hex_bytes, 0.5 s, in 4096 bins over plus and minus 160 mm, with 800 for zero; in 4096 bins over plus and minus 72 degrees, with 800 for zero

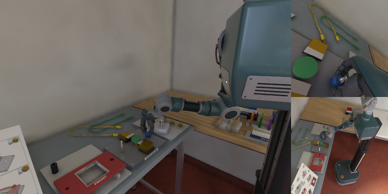R 8 442 754, 1 100 1, -63 0 78, 27, tips 15 24 124, 24 66 125, 6 66 125, -10 42 56, -22 42 51. Base. Camera 477, 0 31 95, 100 1 0

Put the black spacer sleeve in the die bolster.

CA788763A7FF8046938AC7FF7BF8007FC86E80080086F8018027F28688007EC841800800800
